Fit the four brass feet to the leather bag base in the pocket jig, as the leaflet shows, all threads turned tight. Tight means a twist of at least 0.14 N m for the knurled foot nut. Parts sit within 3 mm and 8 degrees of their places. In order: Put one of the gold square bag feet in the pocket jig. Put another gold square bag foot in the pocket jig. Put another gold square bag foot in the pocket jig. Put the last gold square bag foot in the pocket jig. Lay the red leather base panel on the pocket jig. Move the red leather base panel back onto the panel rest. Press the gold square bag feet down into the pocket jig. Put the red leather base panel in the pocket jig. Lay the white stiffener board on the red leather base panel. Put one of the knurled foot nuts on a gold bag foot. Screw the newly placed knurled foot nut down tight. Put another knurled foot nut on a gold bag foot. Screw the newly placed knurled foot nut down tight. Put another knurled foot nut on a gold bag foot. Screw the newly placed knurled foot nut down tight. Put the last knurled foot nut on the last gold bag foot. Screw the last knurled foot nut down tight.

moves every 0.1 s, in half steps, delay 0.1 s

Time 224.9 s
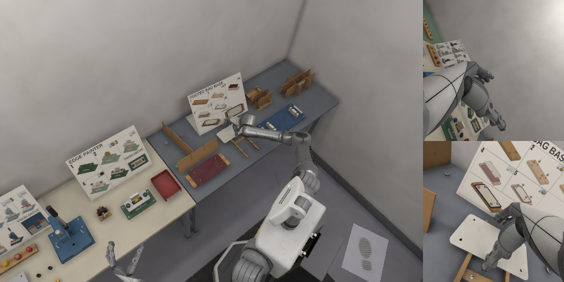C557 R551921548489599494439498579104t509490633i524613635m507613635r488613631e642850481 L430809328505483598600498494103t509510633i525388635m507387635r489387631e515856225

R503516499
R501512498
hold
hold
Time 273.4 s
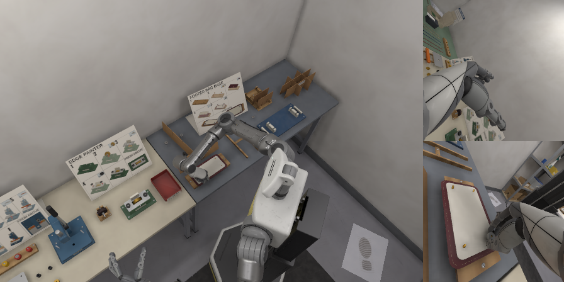C557 R502920456500600500599500488017t516534634i525568635m506566636r489543571e540839504 L432810321481482597598498519103t509510633i525388635m507387635r489387631e540856242

Ri500496500m500499500
Rt500504499i500500499m500498499
Rt501510498i500499499m500497498r500500498
Rt501513497i499498499m500495498r500500497
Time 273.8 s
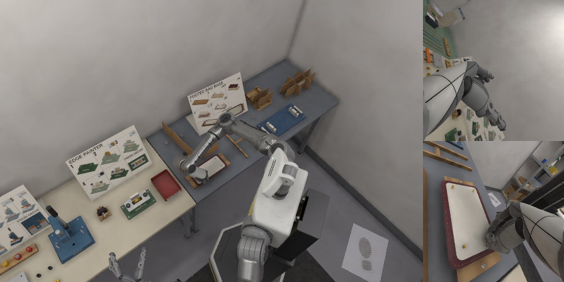C557 R502920456500600500599500488016t516533634i525565635m507565636r489543571e540839504 L433810321481482597598498519103t509510633i525388635m507387635r489387631e540856242

Rt501509497m500496498r500500497
R504498501500532500500t501508498i499496499r500500497
R504498499500578500500t501508498m500495498r500500497
R504500501499610502500t501508498r500500497
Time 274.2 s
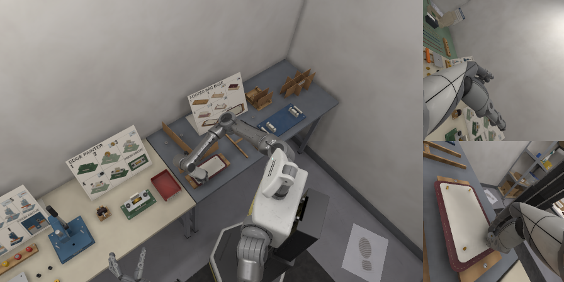C557 R502920455500600501596500472014t516535634i525566635m507565636r489543567e541840504 L432810321481482597598498519103t509510633i525388635m507387635r489387631e540856242

R503500503497620501500t501510497r500501497e583508554
R504498501497622501500t501511497i499495499m500494498r500501497
R504498501497622501500t501511497r500501497
R504500501497622501500t501511497r500501497
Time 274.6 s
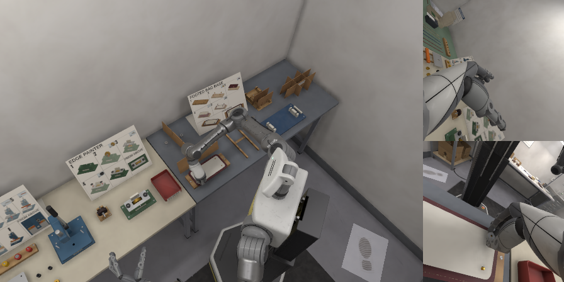C557 R502920455500600502541501409014t516535634i525566635m507564636r489544563e558841514 L433810321481483597598498519103t509510633i525388635m507387635r489387631e540855242

R503500503497622501500t501511497
R504500501497620503500t501511497r500501499
R504500499499618504500t501511497r500502499
R505498498499616504500e616598471
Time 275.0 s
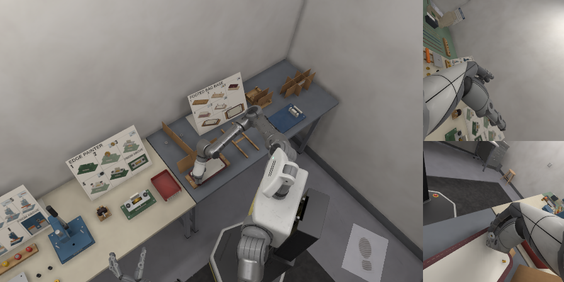C557 R502920456501600501465502406014t516535634i525566635m507564636r489545561e580845521 L433810321481482597598498519103t509510633i525388635m507387635r489387631e540855242

R503500497499618504500
R503500499501622504500
R503500499501624504500
R503500499501622504500
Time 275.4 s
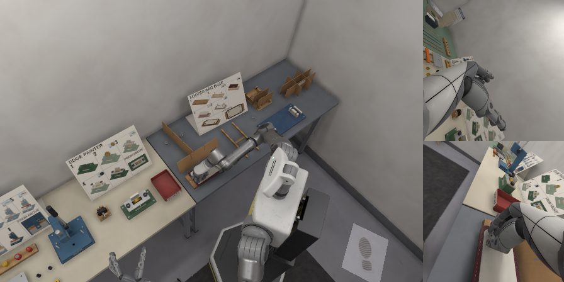C557 R502920455501600500406501465014t516535634i525566635m507564636r489547560e601868509 L433809321481483597598498519103t509510633i525388635m507387635r489387631e540855242

R500500500503622503500
R500500500504622499500
R503500499503624499500e448576335
R503498499503596499500
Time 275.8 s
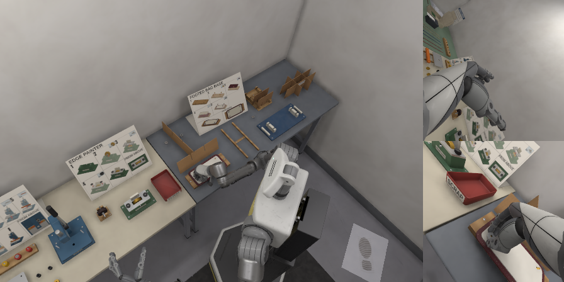C557 R502920456500600498420501560014t516535634i525566635m507564636r489547560e602894477 L433810321481482597598498519103t509510633i525388635m507387635r489387631e540856243

R503498499504548499500
hold
hold
hold
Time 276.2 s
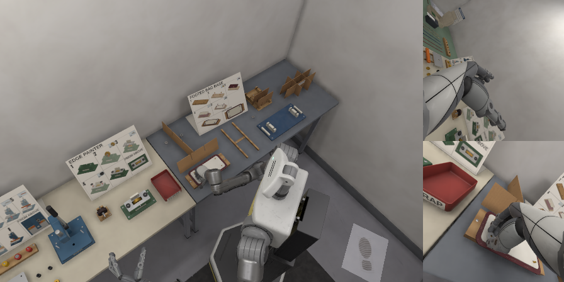C557 R502920456500600500443500582014t516535634i525566635m507564636r489547560e595899462 L432810321481483597598498519103t509510633i525388635m507387635r489387631e540856243

R502498501500504500500t501510497i500496498m499495497
R502498501500500500500t500505499i500498499m500498499
R502498501500456500500t500499500i499500500m501500500
R502498501500408500500i499501500m500501500e545458620
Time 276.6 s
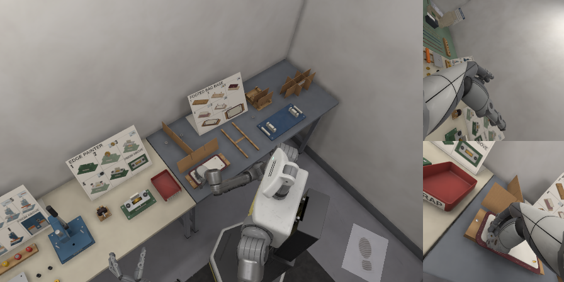C557 R502920455500600500443500582014t516535634i526566635m507564635r489547560e595900461 L432810321481482597598498519103t509510633i525388635m507387635r489387631e540856243

R504498501500384500500t500499500m500501500
R504498501497378501500i500501500m500501500
R503498499496376501500t500498500i500502500m500502500e510386658
R503496499496376501500t499496499i500504500m500504500
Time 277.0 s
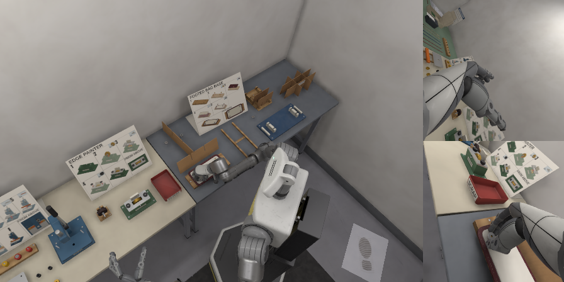C557 R502920455500600502400500510018t516532635i525567635m507566636r489547560e604887488 L433809321481482597598498519103t509510633i525388635m507387635r489387631e540856243

R504496501496378501500m500504500
R503496503496380501500t500498500m500503500r500499502
R502494505496384499500t500501500i501501500m500502499r500498505e394350579
R502496507496388499500r500499506
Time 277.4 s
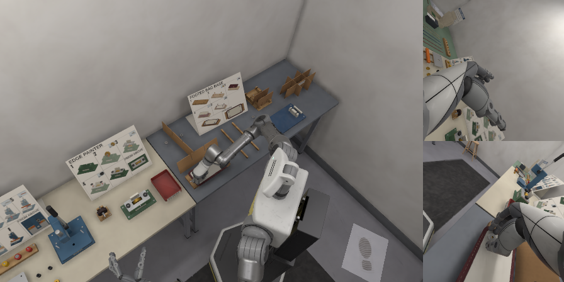C557 R502920455499600502430501428026t515529634i525571635m507570636r489546561e594858516 L433810321481482597598498519103t509510633i525388635m507387635r489387631e540856243

R501494504497386497500t500501500m500501500r500499506e384418510
R501494503497382497500r500498505
R501494498497378497500
R501496498499378497500r500499502
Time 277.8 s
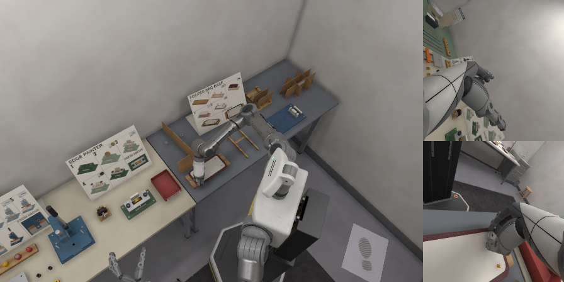C557 R502920456498600501507501400025t515530634i526571635m507572635r489544569e572840521 L432810321481482597598498519103t509510633i525388635m507387635r489387631e540856243

R503496497501378496500r500500502
R503496499501378496500e395492438
R501496498501376496500
R500496500503380499500
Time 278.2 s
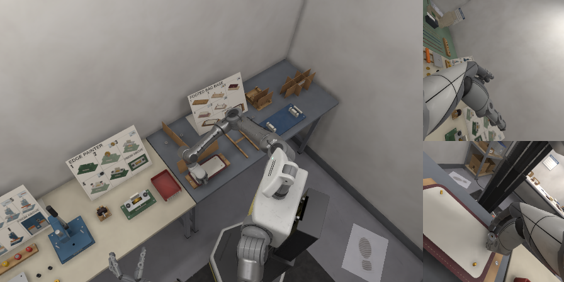C557 R502920456499600499582501443025t515530634i526571635m507571635r489544571e551839511 L432810321481482597598498519103t509510633i525388635m507387635r489387631e540856243

R502498501503418499500
R502498501503464499500
R504498501503492499500
hold
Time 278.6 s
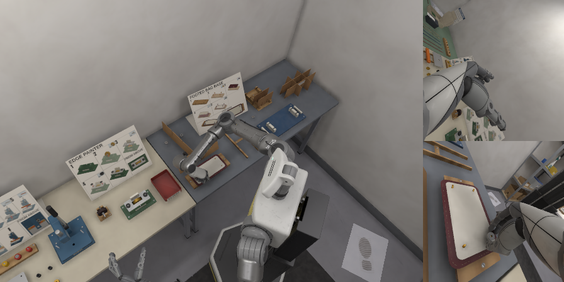C557 R502920456499600499599501488025t515530634i526571635m507571635r489544571e540838504 L433810321481482597598498519103t509510633i525388635m507387635r489387631e540855243

hold
hold
Rt500502500i500498500m500497500
Rt501504500i500496500m500495500
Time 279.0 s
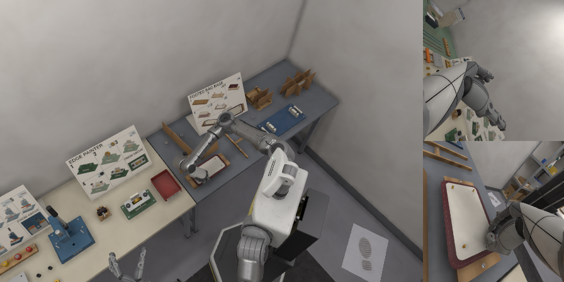C557 R502920456500600500599500487025t515530634i526571635m507571635r489544571e540838504 L432810321481482597598498519103t509510633i525388635m507387635r489387631e540855242

Ri500496500m500495500
Rt501504500i500496500m500495500
Rt500499500i500496500m500495500
Ri500496500m500499500
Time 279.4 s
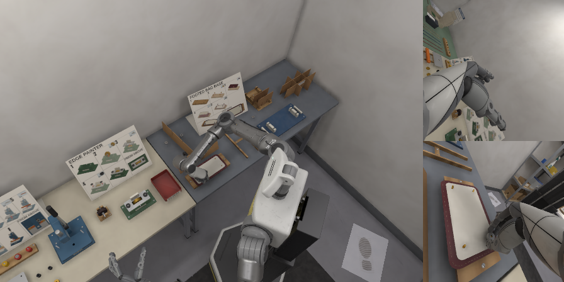C557 R502920456500600500599500487017t516533634i526567635m507566636r489544571e540838504 L433810321481482597598498519103t509510633i525388635m507387635r489387631e540855242

hold
R502500501t501506499i500500499m500497499
Rt501510498i499497499m499495498r500500497
Rt501508498i499498499
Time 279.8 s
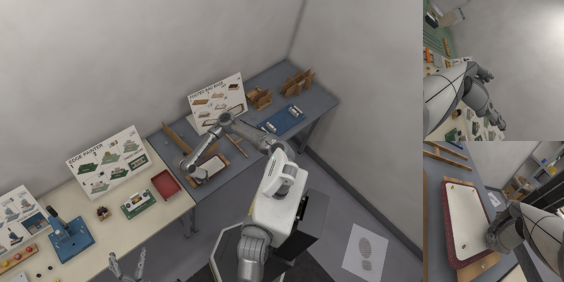C557 R502920456500600500599500487016t516533634i526565635m507565636r489544571e540838504 L433810321481482597598498519103t509510633i525388635m507387635r489387631e540855242

R502498501500518500500t500507498i499496499r500500497
R504500501500564500500t500507498m500496498r500500497e527502524
R504500501499602502500t500507498r500500497
R503498503499618502500t500508498r500500497
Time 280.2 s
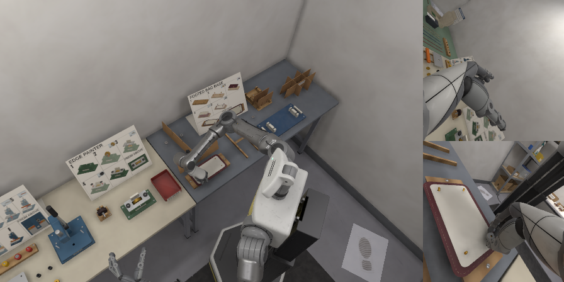C557 R502920455500600501595500468015t516534634i525565635m506564635r489544567e542838506 L432810321481482597598498519103t509510633i525388635m507387635r489387631e540856242

R503498503497622501500t500509498i499495499m500495499r500501497e589508555
R503500503497622501500t500511497i499495498m500495498r500501497
R504500501497620501500t500511497r500501497
R504500501497618501500t500510497
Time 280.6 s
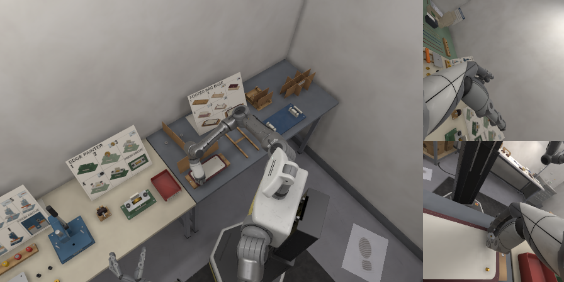C557 R502920456500600502526501403014t516534634i525565635m507564635r489545563e560839516 L433810321481482597598498519103t509510633i525388635m507387635r489387631e540855242

R503500503499616504500t500510497r500501498
R504500501499612504500t500510497
R504498499497610503500t499510497r500502499
R505500498499614504500t499510498e615622456
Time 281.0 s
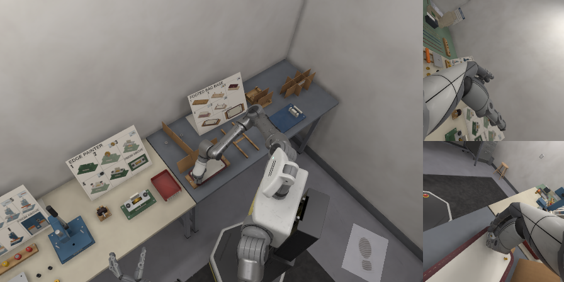C557 R502920456502600501446502416014t516534634i525565635m507564635r489546560e582843522 L433810321481482597598498519103t509510633i525388635m507387635r489387631e540855242

R503500497501620504500t499510498
R503498499501622504500t499510497
R503500499501622504500t499510497
R501500498503622503500t499510497
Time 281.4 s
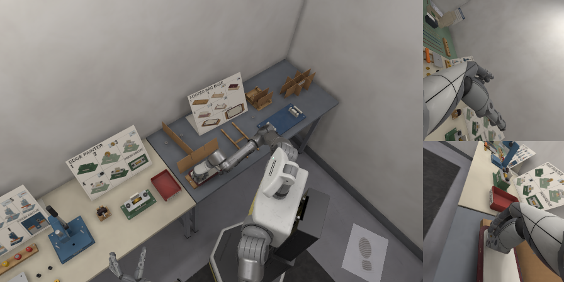C557 R502920456501600499401501486014t516534634i525565635m507564635r489547560e601870507 L433809321481483597598498519103t509510633i525388635m507387635r489387631e540855242

R501500498504622501500t499510497
R501500498504624501500t499510497e461592340
R503498499504616499500t499510497
R503498497504574499500t499511497
